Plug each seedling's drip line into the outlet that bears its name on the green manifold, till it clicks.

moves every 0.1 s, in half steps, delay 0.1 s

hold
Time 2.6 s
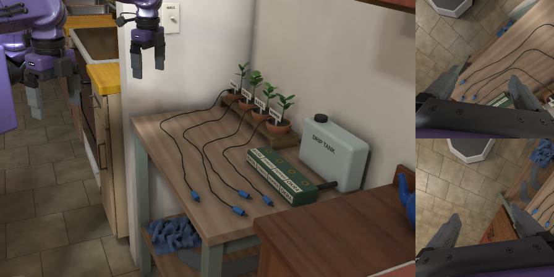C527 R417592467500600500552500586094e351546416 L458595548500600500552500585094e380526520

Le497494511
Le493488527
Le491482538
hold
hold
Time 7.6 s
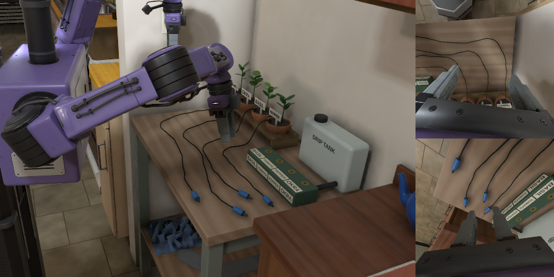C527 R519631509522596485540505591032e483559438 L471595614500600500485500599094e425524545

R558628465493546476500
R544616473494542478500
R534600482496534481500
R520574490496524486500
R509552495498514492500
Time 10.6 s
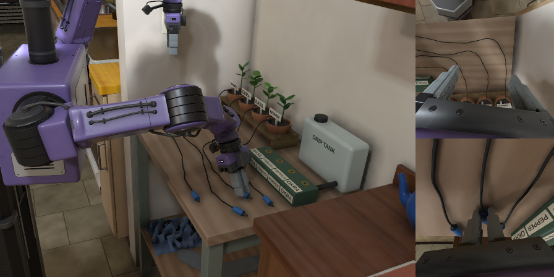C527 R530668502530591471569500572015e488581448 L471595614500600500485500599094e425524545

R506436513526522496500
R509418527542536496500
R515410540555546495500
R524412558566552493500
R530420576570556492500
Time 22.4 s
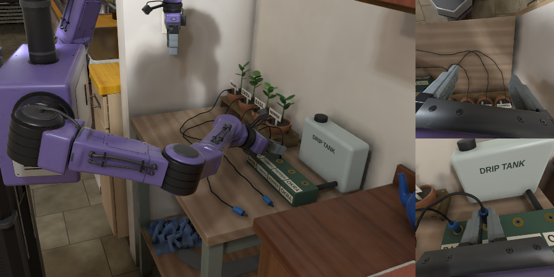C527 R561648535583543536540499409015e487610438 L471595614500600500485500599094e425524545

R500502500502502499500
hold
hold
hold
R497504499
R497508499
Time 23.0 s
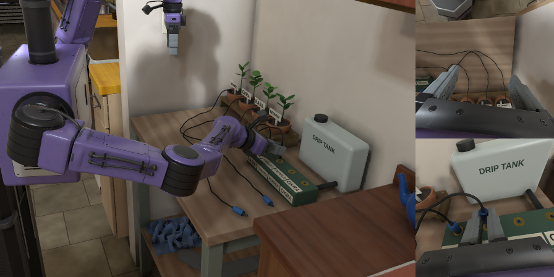C527 R562649535583542536539500408015e487611438 L471595614500600500485500599094e425524545

R497514499
R499516498
R499520498
R500520500499500503500
R498522501
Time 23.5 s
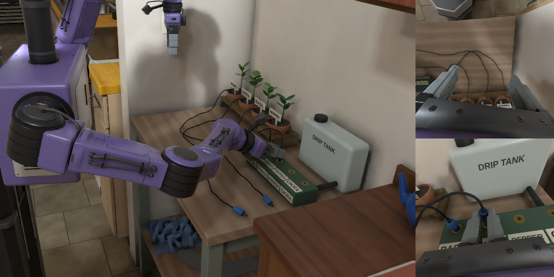C527 R561651535583542536539500408015e487612438 L471595614500600500485500599094e425524545

R498526501499500505500
R499532498
R497532499497500507500
R497538499
R497544499495500510500
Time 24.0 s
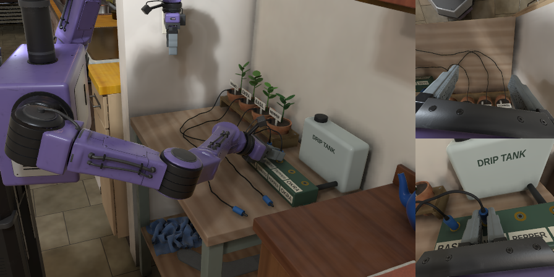C527 R561653535583542536540500408015e486613439 L470595613500600500485500599094e425524545

R497540499
R499538498
R499526498497500507500
R499514498498500504500
R499506498499500503500
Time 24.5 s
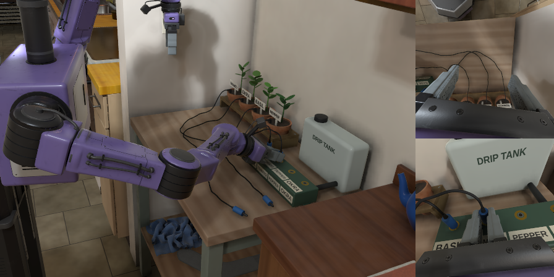C527 R561654535583542536539500408015e486614439 L470595613501600500485500599094e425524545

R500500500500500500500
R500498500
hold
hold
hold
hold
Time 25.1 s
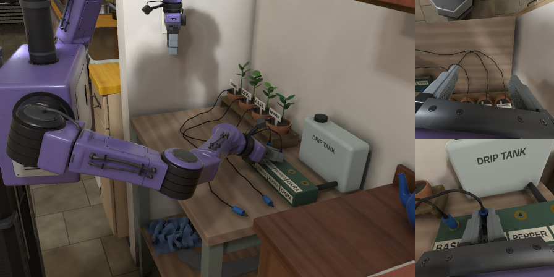C527 R561654535583542536540500408015e486614439 L471595614500600500485500599094e425524545

hold
R500496500
hold
R500496500500500500500
hold
hold
hold
R499496498500500500517
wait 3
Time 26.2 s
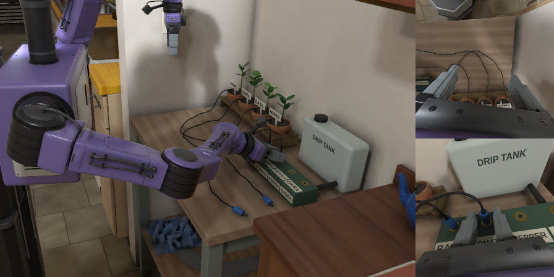C527 R561654535583542536540500408032e486613439 L471595614500600500485500599094e425524545

R496502498
R491498496
R478488490498498501500
R464478482494496501500
R455472476484488505500
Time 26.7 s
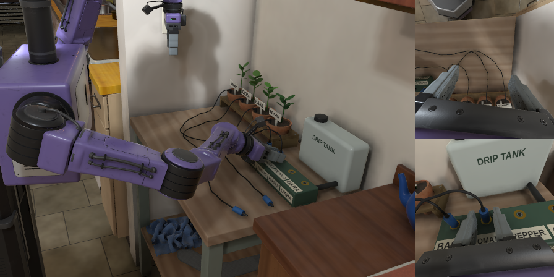C527 R560653535583543536540500408032e487613437 L471595614500600500485500599094e425524545

R455468469471478510500
R464468461457466517500
R474470453444458523500e512422455
R481478446435450528500
R486484438429446529500
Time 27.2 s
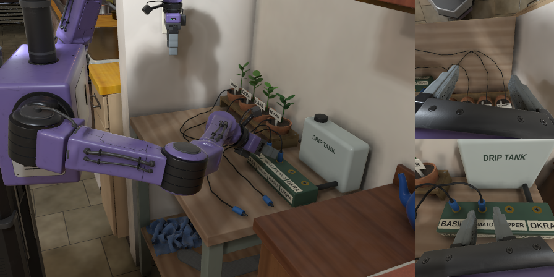C527 R552648528574556538554485417032e489602428 L471595614500600500485500599094e425524545

R488490435427444530500
R490494434427444530500
R489498432428444532500
R489500432428446532500
R489504432430446531500
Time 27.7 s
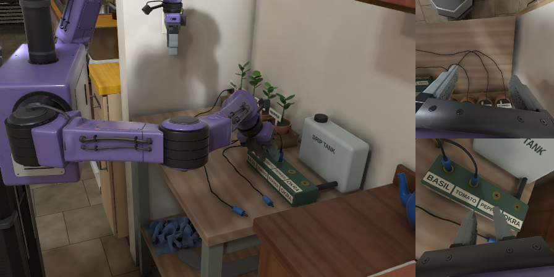C527 R550646515548584525583466455032e490587426 L471595613500600500485500599094e425523545

R489514432429446529500
R489526436429444529500
R491540442427444530500
R493548450429446529500
R494554459432450527500
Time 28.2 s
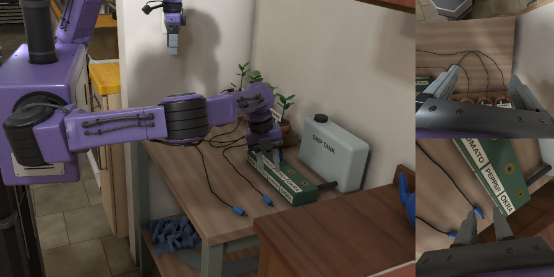C527 R548650502525597493597475505032e489579437 L471595613500600500485500599094e425523545

R495548468444458523500
R495536477457468517500
R496522486472480512500
R498512492485488507500
hold
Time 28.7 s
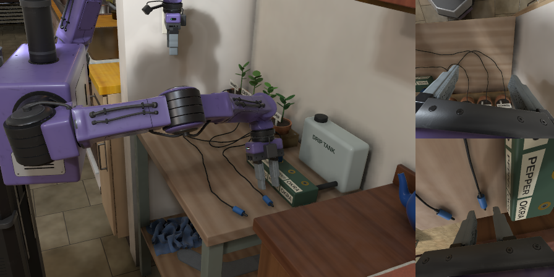C527 R547659496516592463593498537032e487584454 L471595614500600500485500599094e425523545

hold
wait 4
R500500500
R500502500
hold
hold
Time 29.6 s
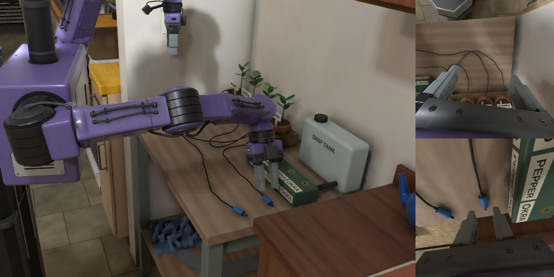C527 R547659495516591461592500539032e486585455 L471595614500600500485500599094e425523545

hold
R500514500
R500530500
R500544500
R500548500
R500540500
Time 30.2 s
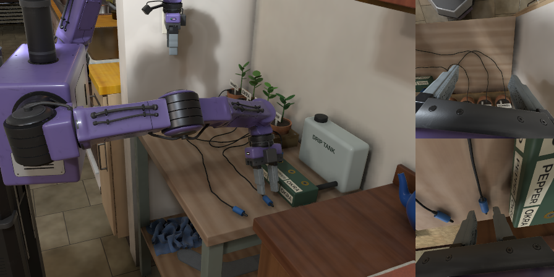C527 R547663495516591461592501539032e486587456 L471595614500600500485500599094e425523545

R499530498
hold
hold
R500502500
R500500500500500500468
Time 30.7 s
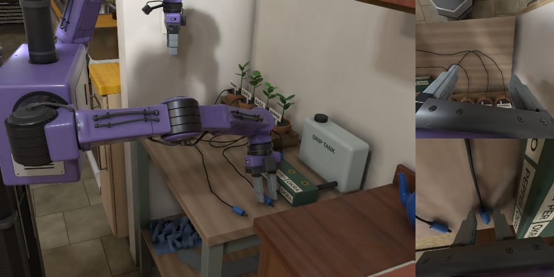C527 R547669495516591461592500539032e486591457 L471595614500600500485500599094e425523545

hold
hold
hold
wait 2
R500490500502500499500
R500476500503502498500
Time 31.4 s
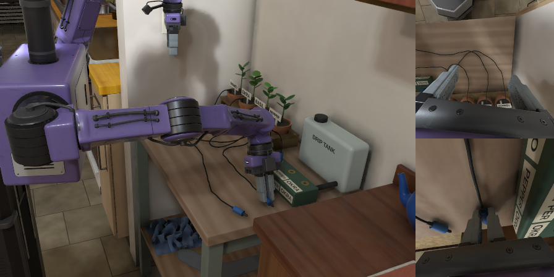C527 R547669495516591461592500539015e486591457 L471595614500600500485500599094e425523545

R502452503514508496500
R504430507526518493500
R511410514545528489500
R516400523559536485500
R524402532570542484500
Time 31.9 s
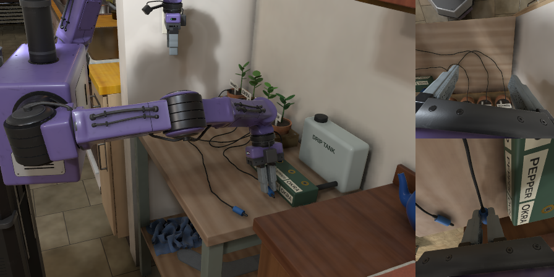C527 R548659496517594471595493532015e488584449 L471595614500600500485500599094e425523545

R532412541574546483500
R537428550576548482500
R542446554577548481500e504530422
R542464554576548479500e502546426
R544480553577548481500
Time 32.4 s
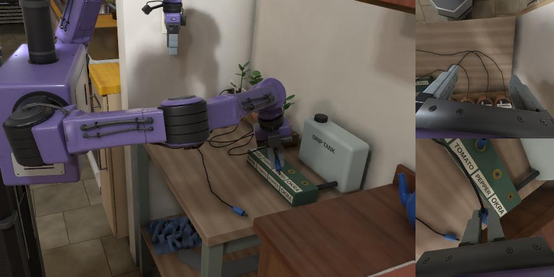C527 R554643505526596512596474493015e489581431 L471595613500600500485500599094e425523545

R542494550577548481500
R543506549579548480500
R541518545578548478500
R542530542576546479500
R533538536575544480500e481614484
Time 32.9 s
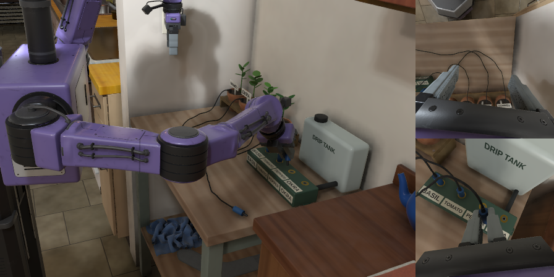C527 R563641514549575545583478448015e489593420 L471595613500600500485500599094e425524545

R526540527569540482500
R515536517554532486500
R510526508538522489500
R503516505522512494500
R499510503511506495500
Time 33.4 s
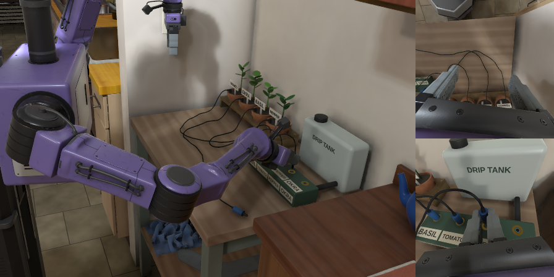C527 R568648519569546556564497423015e485614418 L471595613500600500485500599094e425523545

hold
hold
R500500500
hold
R500502500
R498504501
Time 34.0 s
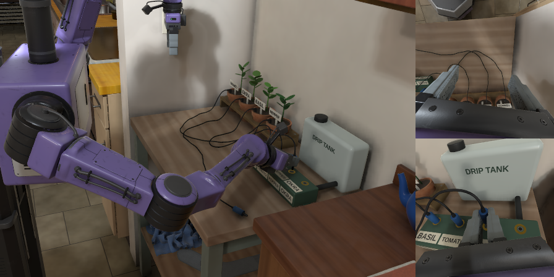C527 R568649520571542557562500422015e484617418 L471595614500600500485500599094e425523545

R498510501
R498514501
R498518501
R500520500498500501500
R500522500
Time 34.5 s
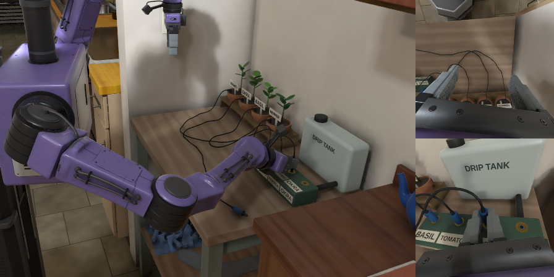C527 R568651520571542557562500422015e483618419 L471595614500600500485500599094e425523545

R500524500498500504500
R500530500
R500532500497500507500
R499536498
R499542498495502508500
